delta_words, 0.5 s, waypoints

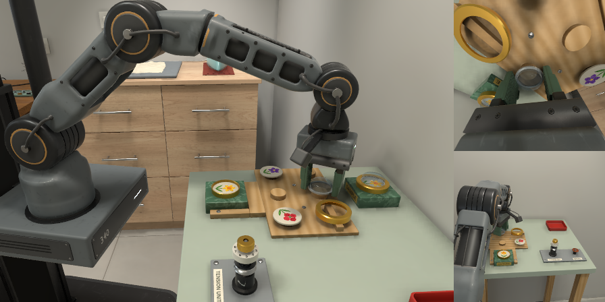R 179 325 548, 1 100 1, -88 0 47, 47. Base. Camera 356, 0 42 91, 100 0 0

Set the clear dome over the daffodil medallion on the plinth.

R left 6 up 23 near 1 tipaway 0 close 3 B500500500
